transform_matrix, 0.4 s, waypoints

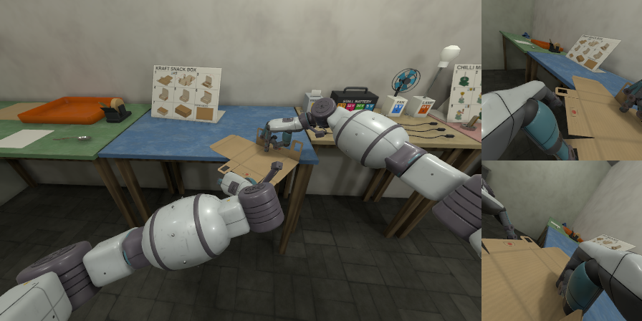R 930 -143 818, 12 34 -93, 28 89 36, 0, tips 30 54 100, 26 58 153, 8 54 93. L 745 -42 782, 63 -35 -70, -49 -87 -1, 114, tips 21 10 153, 29 -123 155, 6 -126 154. Base. Head -2 36. Camera 267 -3 1238, 81 -3 -59, -4 -100 0
right matrix: -0.951 0.285 0.118 0.930 0.308 0.887 0.344 -0.143 -0.007 0.364 -0.931 0.818; gripper: 0.000; thumb: 0.030 0.054 0.100; index: 0.026 0.058 0.153; middle: 0.008 0.054 0.093
left matrix: 0.602 -0.493 0.628 0.745 -0.350 -0.870 -0.348 -0.042 0.718 -0.010 -0.696 0.782; gripper: 0.114; thumb: 0.021 0.010 0.153; index: 0.029 -0.123 0.155; middle: 0.006 -0.126 0.154
base: 0.000 0.000 0.000
head: -0.042 0.628

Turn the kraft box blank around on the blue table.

right matrix: -0.957 0.268 0.113 0.935 0.291 0.892 0.346 -0.143 -0.008 0.364 -0.931 0.816; thumb: 0.030 0.054 0.099; index: 0.026 0.057 0.153; middle: 0.008 0.054 0.094
left matrix: 0.607 -0.479 0.634 0.747 -0.340 -0.878 -0.338 -0.047 0.718 -0.011 -0.695 0.781; index: 0.029 -0.127 0.154; middle: 0.006 -0.127 0.154
